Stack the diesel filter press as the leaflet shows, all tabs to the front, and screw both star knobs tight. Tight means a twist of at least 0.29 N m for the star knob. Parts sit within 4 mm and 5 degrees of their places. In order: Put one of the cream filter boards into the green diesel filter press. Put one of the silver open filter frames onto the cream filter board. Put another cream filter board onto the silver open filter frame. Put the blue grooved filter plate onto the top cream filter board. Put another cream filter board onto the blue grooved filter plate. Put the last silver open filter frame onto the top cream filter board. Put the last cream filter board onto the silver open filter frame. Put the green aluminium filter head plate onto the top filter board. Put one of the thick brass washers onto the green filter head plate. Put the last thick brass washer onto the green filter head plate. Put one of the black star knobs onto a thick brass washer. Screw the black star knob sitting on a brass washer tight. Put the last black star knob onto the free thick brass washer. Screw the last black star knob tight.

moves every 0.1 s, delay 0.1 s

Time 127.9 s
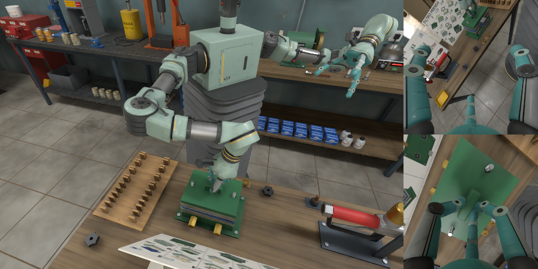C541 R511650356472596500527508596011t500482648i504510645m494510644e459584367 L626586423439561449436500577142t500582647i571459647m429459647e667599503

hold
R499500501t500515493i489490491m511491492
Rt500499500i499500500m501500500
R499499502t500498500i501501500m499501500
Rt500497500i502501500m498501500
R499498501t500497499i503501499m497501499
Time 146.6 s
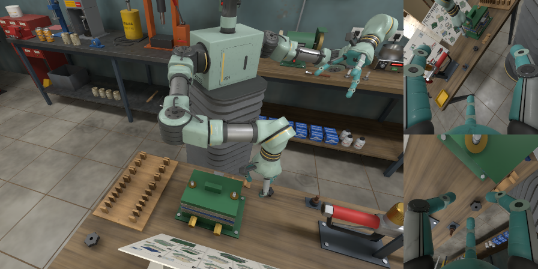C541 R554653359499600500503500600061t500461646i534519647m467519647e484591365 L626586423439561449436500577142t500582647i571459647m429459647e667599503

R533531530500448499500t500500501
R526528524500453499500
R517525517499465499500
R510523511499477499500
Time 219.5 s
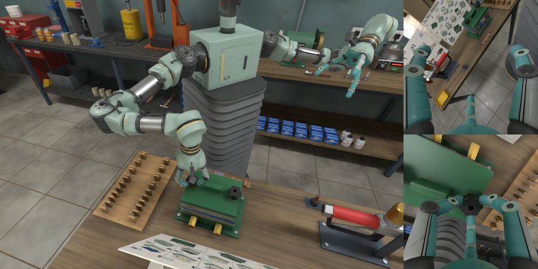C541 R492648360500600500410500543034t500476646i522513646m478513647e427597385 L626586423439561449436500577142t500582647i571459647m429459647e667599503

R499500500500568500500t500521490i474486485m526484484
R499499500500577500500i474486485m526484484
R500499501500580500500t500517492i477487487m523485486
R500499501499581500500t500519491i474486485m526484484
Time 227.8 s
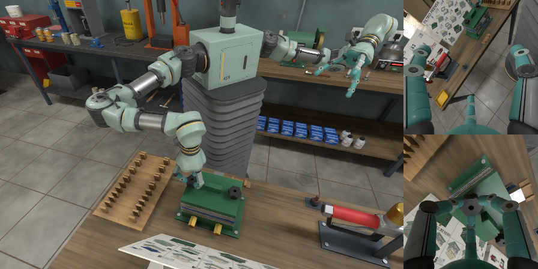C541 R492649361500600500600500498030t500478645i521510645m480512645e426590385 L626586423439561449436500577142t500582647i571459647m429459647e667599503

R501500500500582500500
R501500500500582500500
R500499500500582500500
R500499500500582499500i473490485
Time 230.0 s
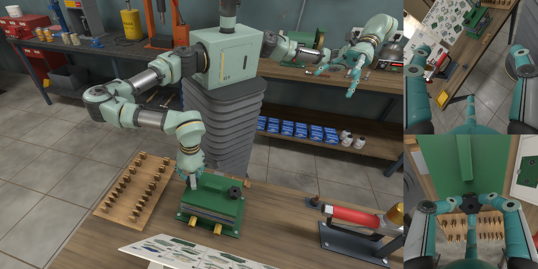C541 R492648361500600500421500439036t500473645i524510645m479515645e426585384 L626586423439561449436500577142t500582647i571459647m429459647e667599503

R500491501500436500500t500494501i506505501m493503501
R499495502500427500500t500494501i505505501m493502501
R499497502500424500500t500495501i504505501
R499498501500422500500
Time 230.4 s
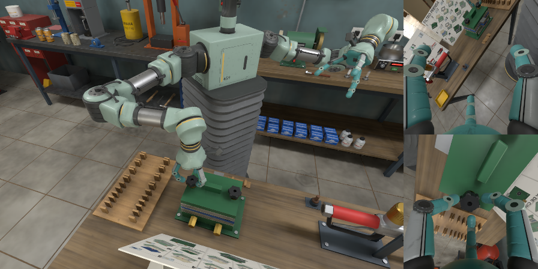C541 R492645360500600500473500404048t500468646i528514646m473517646e426585384 L626586423439561449436500577142t500582647i571459647m429459647e667599503

R500499501500422500500
R500500501500422500500t500499500
R500502501499422500500i500501500
R500503501499426500500
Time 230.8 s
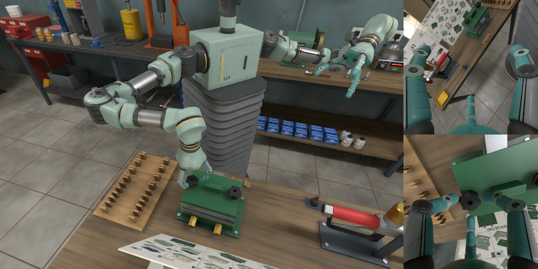C541 R492645360500600500553500415052t500466646i530516647m471517646e426587384 L626586423439561449436500577142t500582647i571459647m429459647e667599503

R500503501499445500500
R500501501500468500500
hold
hold
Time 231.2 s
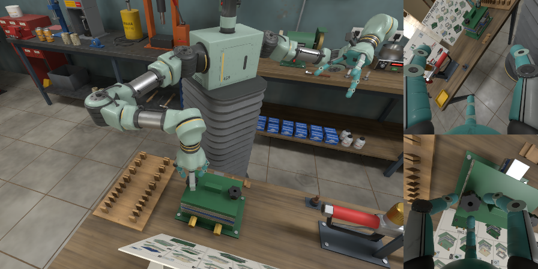C541 R492646360501600500591499458052t500466646i529517647m471517646e426589385 L626586423439561449436500577142t500582647i571459647m429459647e667599503

R499499501
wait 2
R499503501t500504500i497498500m502498500
R500507501t500511500i490494500m509494500
R500508501t500511500i490494500
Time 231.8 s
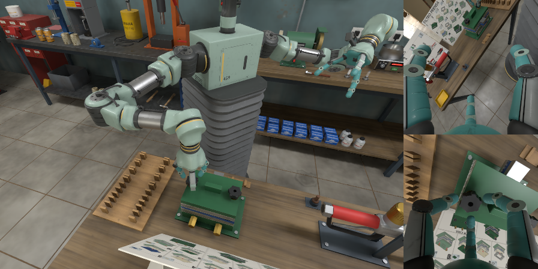C541 R492647360500600500591500459048t500468646i528516647m472516646e426589385 L626586423439561449436500577142t500582647i571459647m429459647e667599503

R500506501500502500500t500512500i490494500m509495500
R500502500499512500500t500504499i494497498m503498499
R500502501500525500500t500512494i483491491m513492493
R500502501500536500500t500520489i472486483m523485486
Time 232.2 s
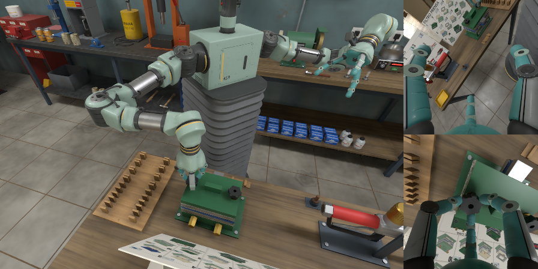C541 R492648360500600500589500455036t500474647i524512648m479514647e426590385 L626586424439561449436500577142t500582647i571459647m429459647e667599503

R500501501500542500500t500523488i469486481m524483484
R501500502500544500500i467489482m521482486
R501500502500544500500i466491482m518480487
R503499502500537499500i465495483m516478487
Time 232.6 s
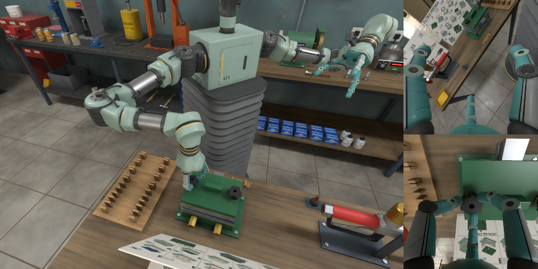C541 R491649360500600500564500423034t500475646i526506646m484516644e426589385 L626586423439561449436500577142t500582647i571459647m429459647e667599503

R503499501500529499500
R503499501500522499500i464497483m515476487
R503499501500519499500
R503499501500518500500i464499483m514474487
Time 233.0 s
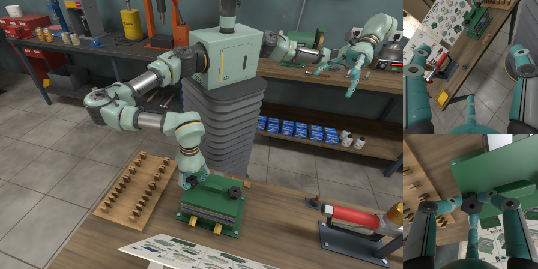C541 R491649360500600500540500408034t500475646i526506646m484516644e426588385 L626586423439561449436500577142t500582647i571459647m429459647e667599503

R503499500499518500500
R501499501500497500500i463500482m514472486
hold
Rt501522489i462502482m513471485
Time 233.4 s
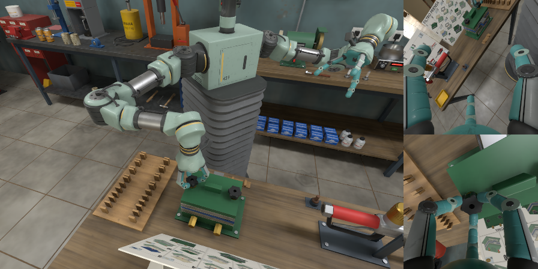C541 R491649361500600500533500406033t500475646i526507646m483516645e426588385 L626586423439561449436500577142t500582647i571459647m429459647e667599503

hold
hold
R500499500500509500500
R500499500500515500500t501521490i464501483m516471485
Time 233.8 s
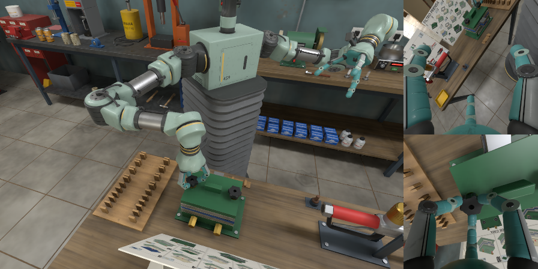C541 R492649361500600500540501408033t500476645i524509645m481515645e426588385 L626586423439561449436500577142t500582647i571459647m429459647e667599503

R500499500500520500500
R500499500499522499500
R500499500499523499500t501521489i463503482m515469484
R500499500499523499500t501522490
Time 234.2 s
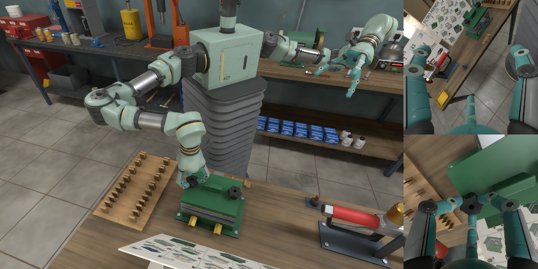C541 R492649361499600500525500403034t500475645i524508645m481515645e426588384 L626586423439561449436500577142t500582647i571459647m429459647e667599503

R500499501500496500500t501522490
Rt501522490
Rt501521490
Rt501521490
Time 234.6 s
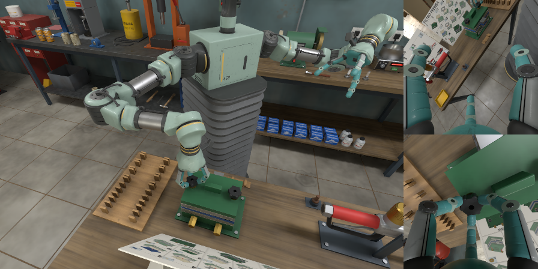C541 R492649361499600500527500404033t500476645i522510645m479513645e426588385 L626586423439561449436500577142t500582647i571459647m429459647e667599503

Rt501521490i465501483
R498499500500505500500t501521490
R498499500500511500500t501521490
R498499500500516500500t501521490
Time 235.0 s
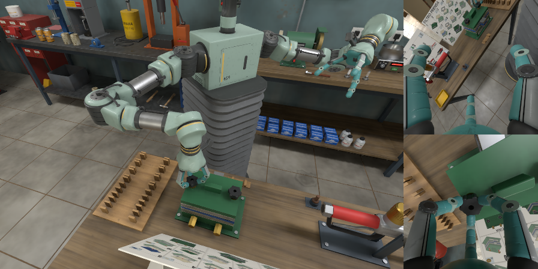C541 R492649361499600500528500404033t500476645i522510645m479513645e426588384 L626586423439561449436500577142t500582647i571459647m429459647e667599503

R498499500500520500500t501521490
R499499500500522500500t501521490
R499499500500523500500t501521490
R499499501500496500500t501521490
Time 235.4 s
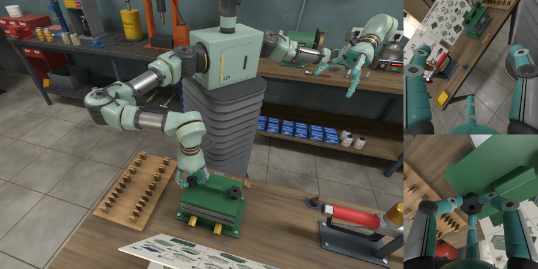C541 R492649361499600500513501401034t500476645i524508646m481515645e426588385 L626586423439561449436500577142t500582647i571459647m429459647e667599503

Rt501521490i462503482
Rt502521490
R499499501t501521490
Rt501521490
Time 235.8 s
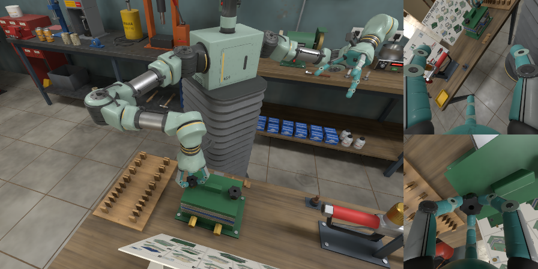C541 R492649361499600500521501402033t500476645i522510646m479513645e426588384 L626586423439561449436500577142t500582647i571459647m429459647e667599503

R498499501500505500500t502521490
R498499501500511500500t502521490
R499499501500516500500t502521490
R499499501500520500500t502521490
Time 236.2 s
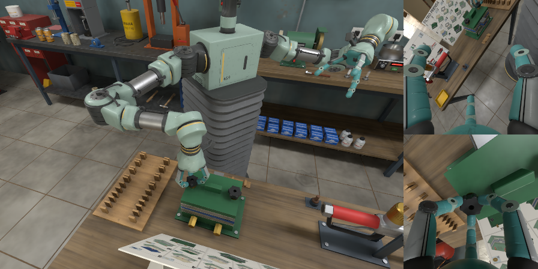C541 R492649361499600500518501402033t500476645i522510646m479514645e426588384 L626586423439561449436500577142t500582647i571459647m429459647e667599503

R499499500500521500500t502521490
R499499500500522500500t502521490
R500499501500495500500t502521490
Rt502521490
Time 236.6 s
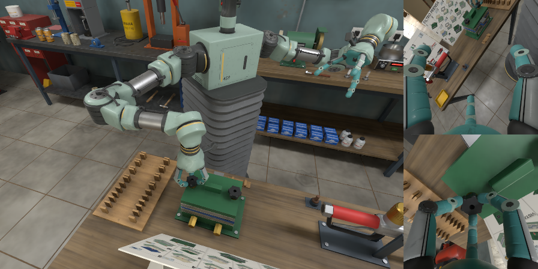C541 R492649361499600501501501400034t500476645i525508646m481516645e426588384 L626586423439561449436500577142t500582647i571459647m429459647e667599503

Rt502521490
Rt502521490
Rt502521490
R499499501500502500500t501511495i481496492m513487493
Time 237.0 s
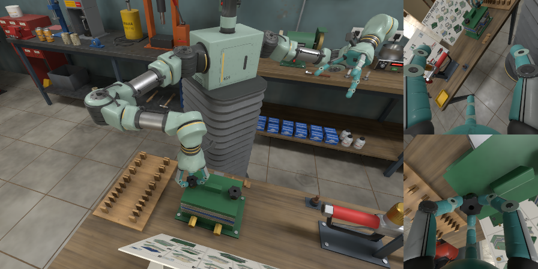C541 R492649361499600500515501401033t500476645i522510646m479514645e426588384 L626586423439561449436500577142t500582647i571459647m429459647e667599503

R499498501500499500500t500499500i500499500m501500500
R499498501500496500500t500498500i501501500m499500500
R499498501500495500500t500498500i502502500m497501500
R499498501500495500500t500497500i502502500m496501500
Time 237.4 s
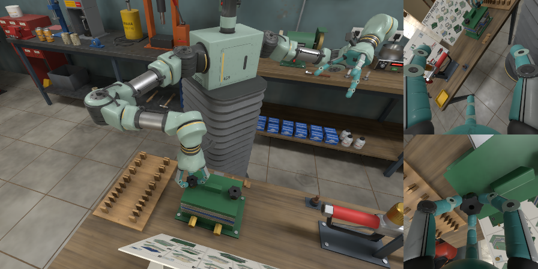C541 R492648361499600500517501402037t500474646i525510646m478516646e426588384 L626586423439561449436500577142t500582647i571459647m429459647e667599503

R499497501t500492500i507506500m492503500
R500495501t500491501i509509500m491503501
R500493501t500492501i506507500
R500487501
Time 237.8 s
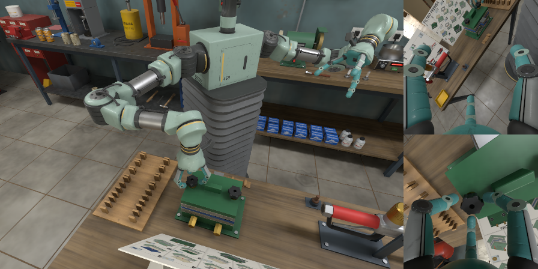C541 R492648361499600500521501402054t500465646i532517646m470518646e426588384 L626586423439561449436500577142t500582647i571459647m429459647e667599503

R500478501
R499468505499500500500m499500500
R499461513497500499500m499500500
R498459524494500499500
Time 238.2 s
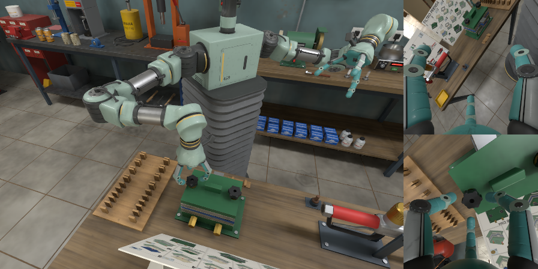C541 R492641361499600500521500402059t500462647i533519646m468519646e426586384 L626586423439561449436500577142t500582647i571459647m429459647e667599503

R497459535490500499500
R496464539489500499500
R496471537490500500500
R497480527493500500500
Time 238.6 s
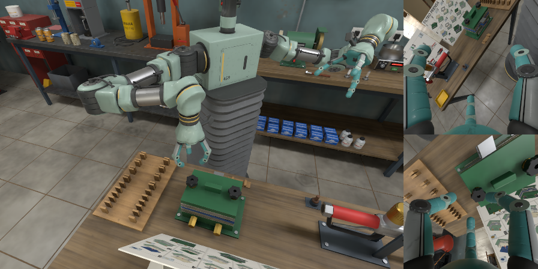C541 R491629371500599490521490403059t500462647i533519646m468519646e423580387 L626586423439561449436500577142t500582647i571459647m429459647e667599503

R498489516
hold
hold
hold
